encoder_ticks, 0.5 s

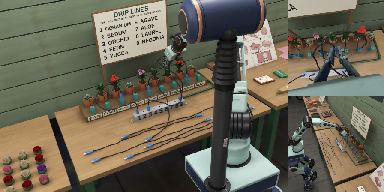R joints 32 34 34 90 -28 22 1, 736 -66 237, 65 3 -76, 17 -98 10, 12. Torso joints 330. Base. Camera -688 583 984, 81 -28 -52, -37 -93 -8
2411,2438,2433,3072,1726,2300,2063,12,330,0,0,2048

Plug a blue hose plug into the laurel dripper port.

2241,2519,2220,3115,1715,2060,2236,0,330,0,0,2048
